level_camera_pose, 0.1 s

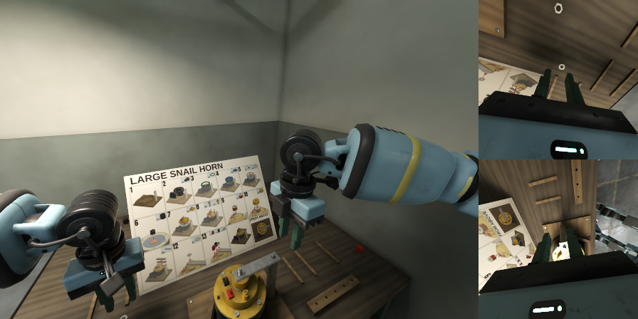R 115 300 305, -1 100 0, 43 1 -90, 30. L -247 394 235, 0 100 0, -86 0 -51, 29. Base. Camera 465, 0 34 94, 100 0 0
R529575326499600500543501410030 L438599309500600500414500449029 B500500500

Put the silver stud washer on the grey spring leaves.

R534580329500600501543501410030 L437605308500600500409500458029
